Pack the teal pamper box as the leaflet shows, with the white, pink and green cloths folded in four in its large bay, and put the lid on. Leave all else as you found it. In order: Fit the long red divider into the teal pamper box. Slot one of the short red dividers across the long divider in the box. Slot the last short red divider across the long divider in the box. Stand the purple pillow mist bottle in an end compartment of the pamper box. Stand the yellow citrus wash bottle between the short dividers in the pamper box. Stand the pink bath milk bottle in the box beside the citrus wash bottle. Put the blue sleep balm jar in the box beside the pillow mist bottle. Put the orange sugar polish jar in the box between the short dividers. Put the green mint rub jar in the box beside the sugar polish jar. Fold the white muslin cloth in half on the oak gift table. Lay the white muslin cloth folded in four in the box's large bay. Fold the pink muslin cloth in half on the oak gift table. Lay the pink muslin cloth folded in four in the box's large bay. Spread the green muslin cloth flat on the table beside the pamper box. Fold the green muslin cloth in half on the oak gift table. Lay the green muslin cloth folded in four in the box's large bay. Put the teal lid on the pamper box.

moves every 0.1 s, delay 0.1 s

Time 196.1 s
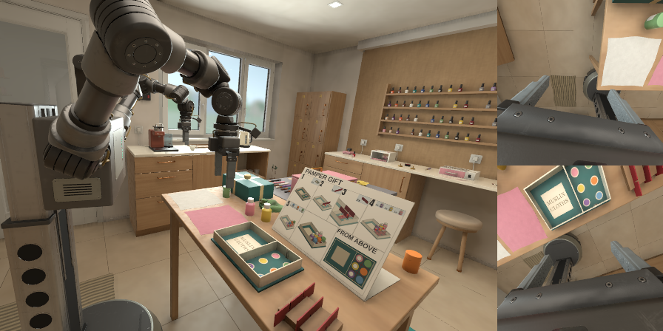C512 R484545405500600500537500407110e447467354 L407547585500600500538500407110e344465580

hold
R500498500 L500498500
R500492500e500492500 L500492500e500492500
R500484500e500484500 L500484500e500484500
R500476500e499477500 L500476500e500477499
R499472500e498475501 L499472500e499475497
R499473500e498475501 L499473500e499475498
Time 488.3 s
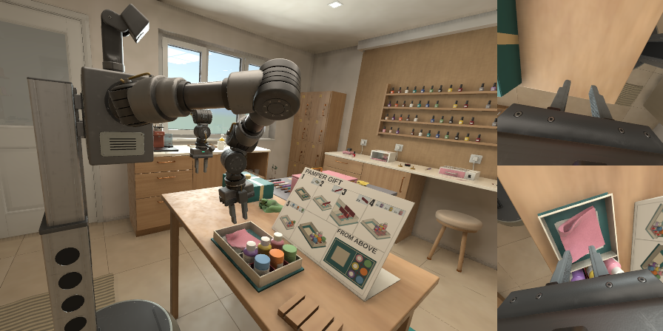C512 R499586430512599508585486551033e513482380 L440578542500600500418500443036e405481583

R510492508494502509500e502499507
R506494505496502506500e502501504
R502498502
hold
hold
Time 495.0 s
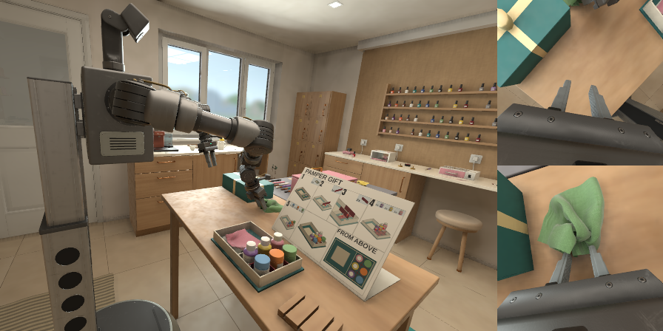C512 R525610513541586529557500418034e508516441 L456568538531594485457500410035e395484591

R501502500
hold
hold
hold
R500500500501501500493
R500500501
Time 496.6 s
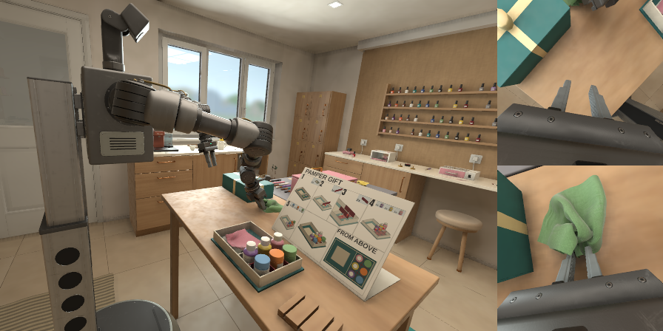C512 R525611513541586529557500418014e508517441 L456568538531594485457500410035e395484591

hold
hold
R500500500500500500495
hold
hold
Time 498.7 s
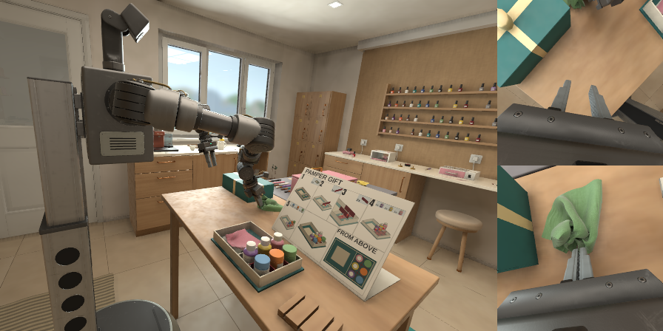C512 R521604511542586529557500418002e510511439 L456568538531594485457500410035e395484591

R485471489500493500500
R485469490500488500500
R486468491500484500500
R486468492499482500500
R486469492499481500500
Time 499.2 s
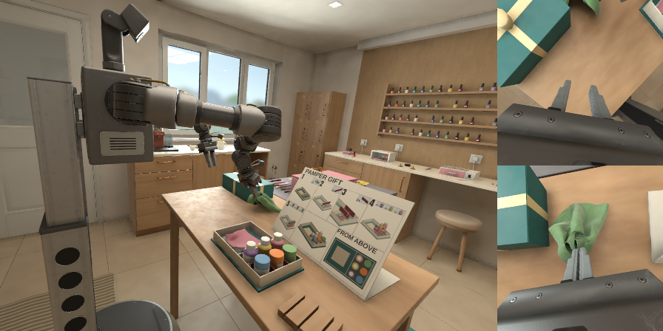C512 R514589506536586536571500429002e514500430 L456568538531594485457500410035e395484591

R486469492500482500500e506475477
R487469492500482500500e505475477
R487468492500482500500
R486468492500482501500
R486468492500482501500
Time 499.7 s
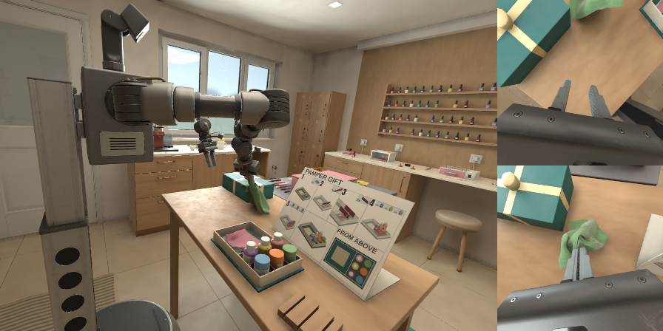C512 R507573502524586545589499455002e516489418 L456568538531594485457500410035e395484591

R486469492500482500500
R486469493500481500500
R486469495501481500500
R486469496502482500500
R486469496502482500500e499484480
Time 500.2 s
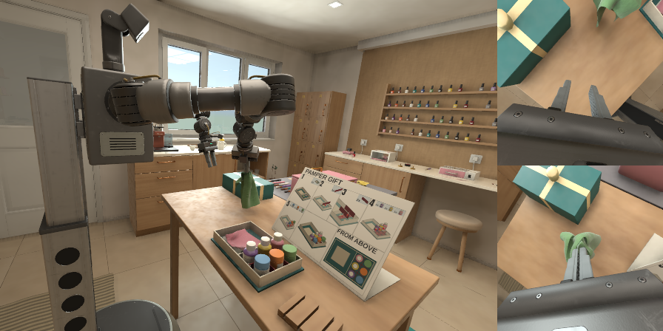C512 R500557499508586551599500485002e516481407 L456568538531594485457500410035e395484591

R487468496502482501500e498483481
R486468496502482501500e497484484
R486469496502482501500e497486485
R486469496502482500500
R487470496502483500500
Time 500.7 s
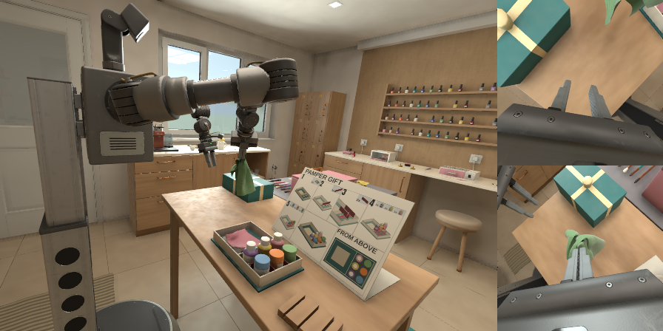C512 R493542497491584554599500516002e515473400 L456568538531594485457500410035e395484591

R488472496502484500500
R490477496502486501500
R492482497501489501500
R494487498501492500500
R496491499501495500500
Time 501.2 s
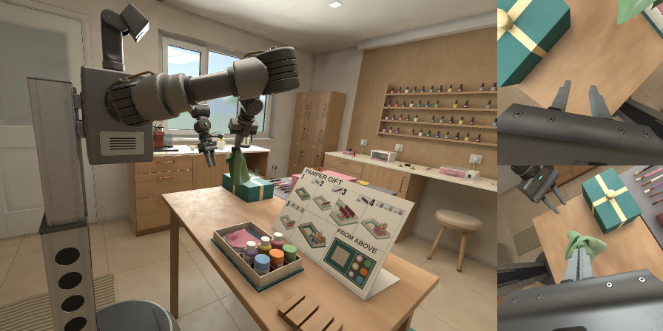C512 R488530495478582553592500539002e513469397 L456568538531594485457500410035e395484591

hold
R499498500500499500500
R500500500
hold
hold
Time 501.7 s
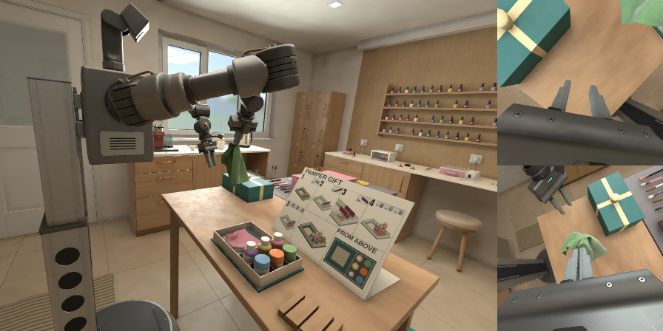C512 R487528495476582552591499542002e513469397 L456568538531594485457500410035e395484591

hold
hold
hold
hold
hold
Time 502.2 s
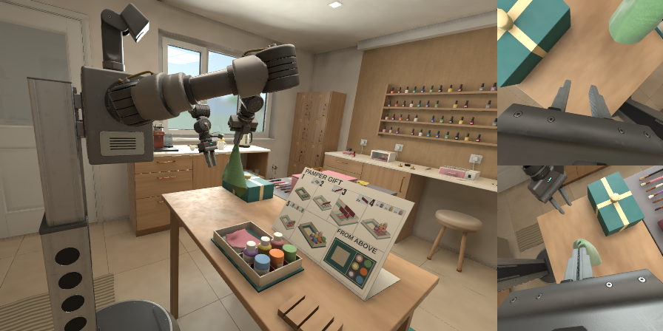C512 R487528495476582552591499542002e513469397 L456568538531594485457500410035e395484591

hold
hold
hold
hold
hold
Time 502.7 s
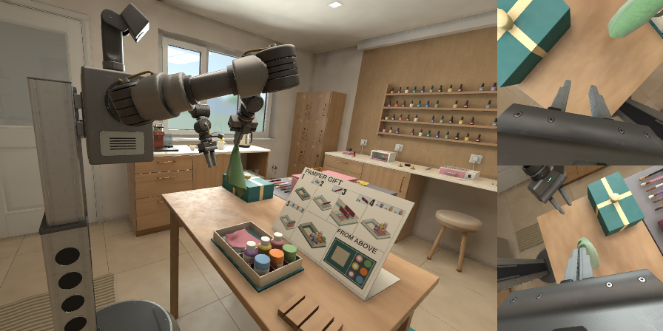C512 R487528495476582552591500542002e513469397 L456568538531594485457500410035e395484591

hold
hold
hold
hold
hold
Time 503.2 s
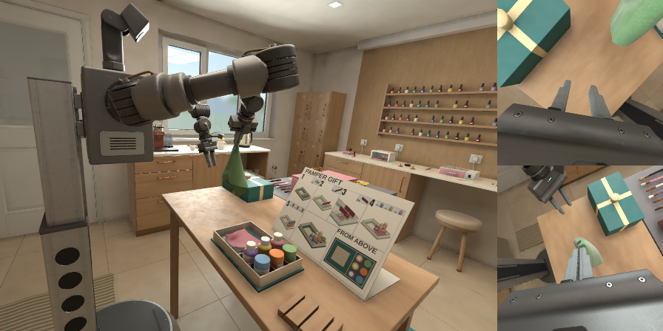C512 R487528495476582552591500542002e513469397 L456568538531594485457500410035e395484591

hold
hold
hold
hold
hold
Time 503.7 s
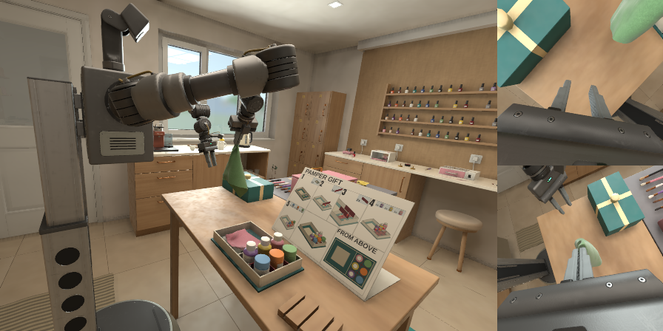C512 R487528495476582552591500542002e513469397 L456568538531594485457500410035e395484591

hold
hold
hold
hold
hold
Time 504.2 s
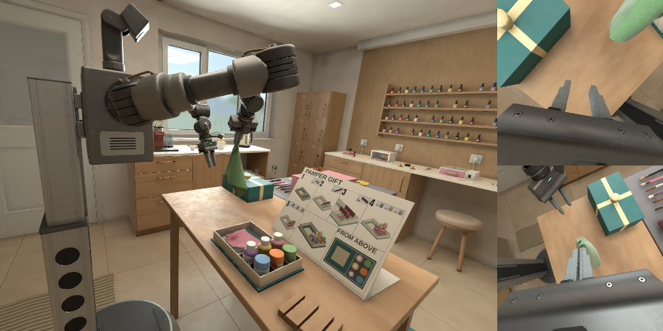C512 R487528495476582552591500542002e513469397 L456568538531594485457500410035e395484591

hold
hold
hold
hold
hold
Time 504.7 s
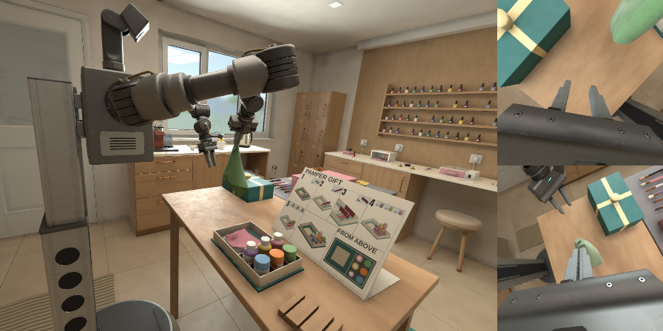C512 R487528495476582552591500542002e513469397 L456568538531594485457500410035e395484591

hold
hold
hold
hold
hold
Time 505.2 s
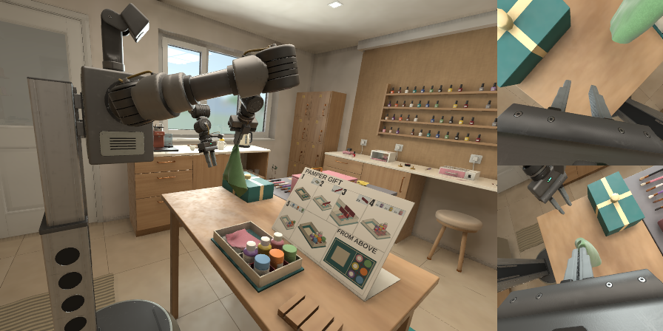C512 R487528495476582552591500542002e513469397 L456568538531594485457500410035e395484591

hold
hold
hold
hold
R500500500500501500500 L500500500500500499500
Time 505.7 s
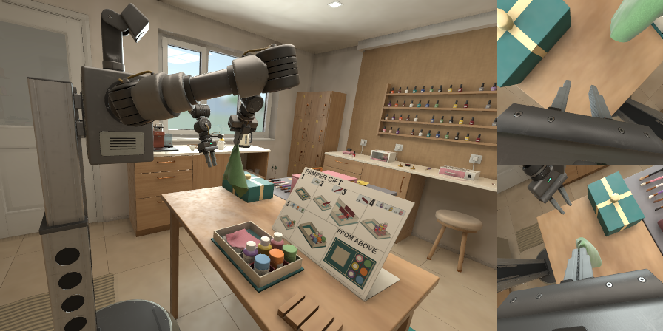C512 R487528495476582552591500542002e513469397 L456568538531594485457500410035e395484591

R500500501500502500500 L500500499499500498503
R500500501500503500500 L501501498499499497500
R500500502500504500500 L501501498498499495505
R501499503500506500500 L502502497497499493500
R501499503500507500500 L502502497497499492500
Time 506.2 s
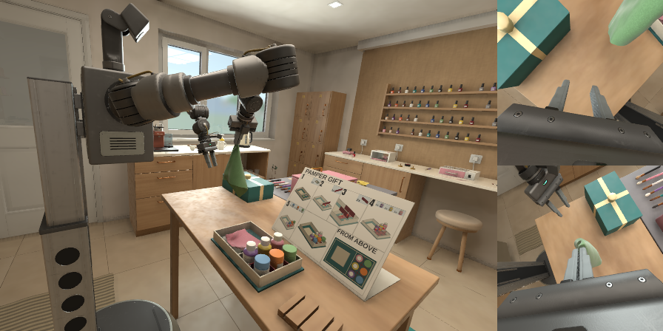C512 R488528496480582554593500536002e513469397 L457568537537591483458500409040e392487593

R501500504500508500500 L503503496496499490500
R501500504500509500500 L503502496496499489504
R501500505500510500500 L502503495495499489500
R501500505500511500500e498493506 L503503494495499488503
R501500504500510500500 L503503495495499488500
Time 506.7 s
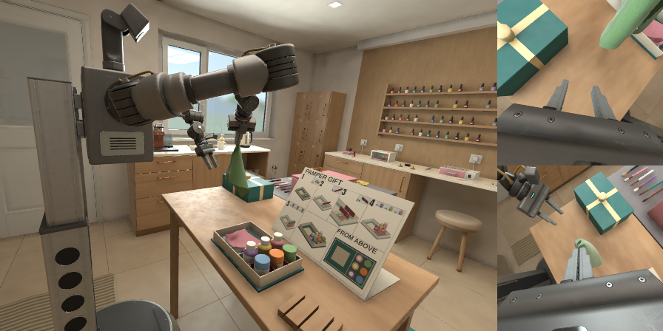C512 R488528498488582556598500520002e513468399 L458570535553582477460500408047e384497598

R501499504500510500500 L503502495496499488500
R502499504500510500500 L503502495496499489500
R502500504500510500500 L503502495495499488505
R502500504500510500500 L503502495495499488500
R501500505500511499500 L502502496495499488500
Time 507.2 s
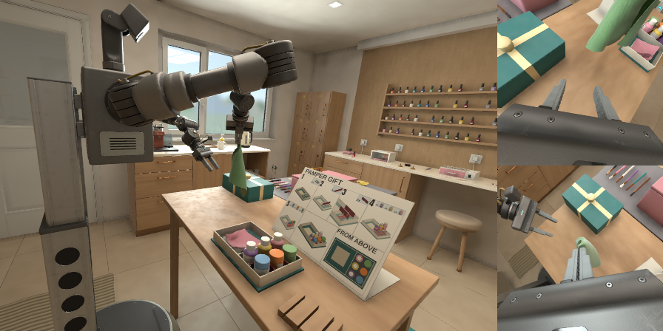C512 R489528500498582557600500503002e512465403 L460571532568567472462501408052e373510600

R501500505500511499500 L502502496495499489500
R501500504500510500500 L502502495495498488505
R502499503500510500500 L502502495495498488500
R502500503500510500500 L502502495496499488500
R501500504501510500500 L502501496496499489500e484523495
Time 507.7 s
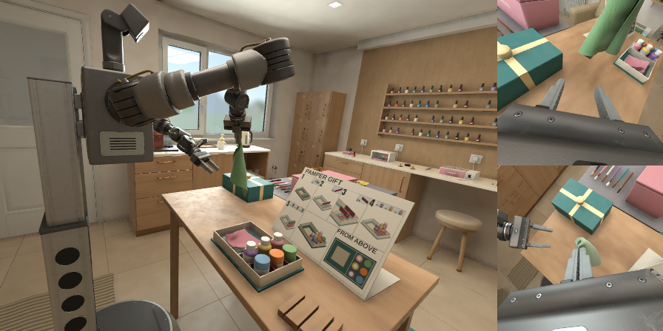C512 R490528502509582557599500485002e511462409 L461572530581551469464500407057e363525599

R501500503500508500500 L501501496496499490500e487521494
R501500502500507500500 L501501497497499492500
R501500502500506500500 L501501498497499494503
R501500501500504500500 L501500499498499496500
R501499501500502500500 L500500499499500497500
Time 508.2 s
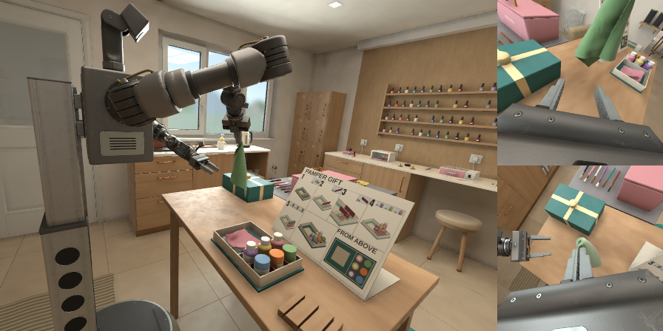C512 R490528503515582556597500474002e510460413 L462572529586539468466500406058e358533597

R500499500500501500500
R500500500
hold
hold
hold
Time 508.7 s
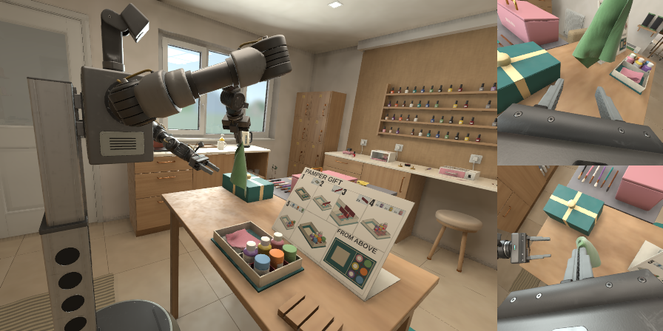C512 R491528503516582556596500473002e510460413 L462572529587537468465500406060e357534597

hold
hold
hold
hold
hold
R500500500500499500500
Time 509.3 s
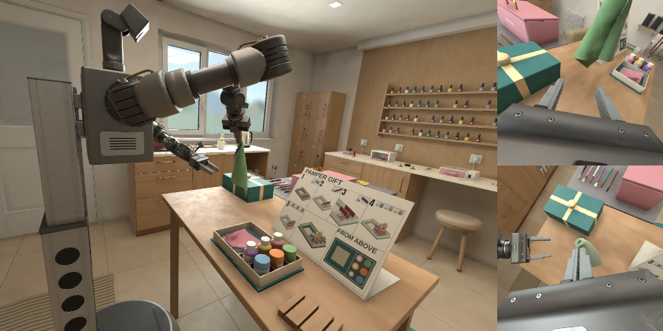C512 R491528503515582556596500473002e510460413 L462572529587537468465500406060e357534597

R500500500500497500500
R500499500500496500500
R500499500500495500500
R500500500500494500500
R500500500500493500500
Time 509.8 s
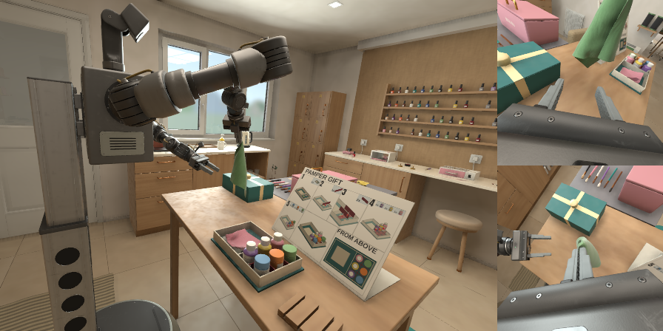C512 R491528503512582556598500479002e511461411 L462572529587537468465500406060e357534597

R499500500500491500500
R499500501500490500500e502504492
R500500501500489500500
R500499501500488500500
R499500500500487500500
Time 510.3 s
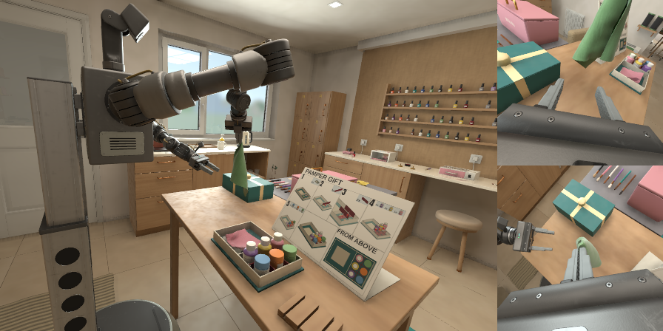C512 R490528504503582557600500496002e512464407 L462572529587537468465500406060e357534597

R500500500500487500500
R500500500500487500500
R500500500500486500500
R499500500500486500500
R499500500500487500500
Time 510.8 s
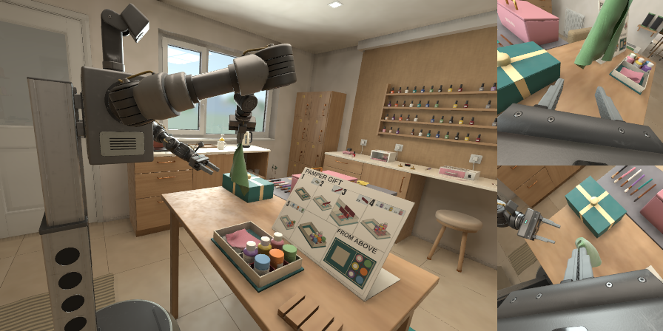C512 R490528504490582556598499519002e513467405 L462572529587537468465500406060e357534597

R499500500500487500500
R500500500500487500500
R500500500500487500500e500499501
R500500500500487500500
R500499500500487500500
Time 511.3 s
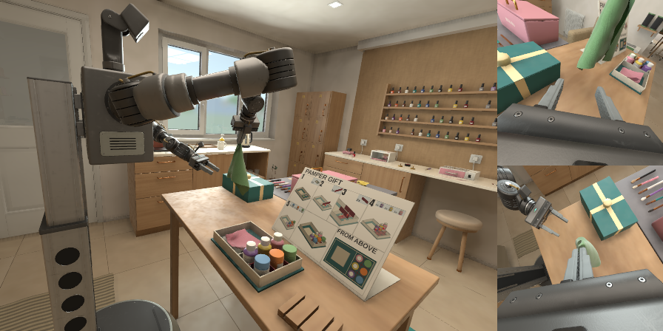C512 R490528504477582553592499540002e513468405 L462572529587537468465500406060e357534597

R500500500500487500500
R500500500500487500500
R500500499500487500500
R500500499500488500500
R500500499500488500500
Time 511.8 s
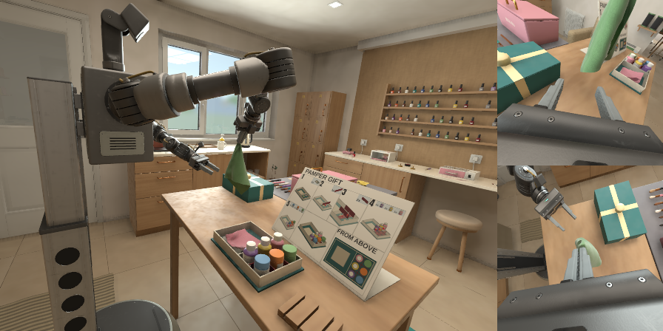C512 R490528504466582547580499559002e513468408 L462572529587537468465500406060e357534597

R500500499500488500500
R500499499500489500500
R500499500500490500500
R500500500500491500500
R500500499500493500500
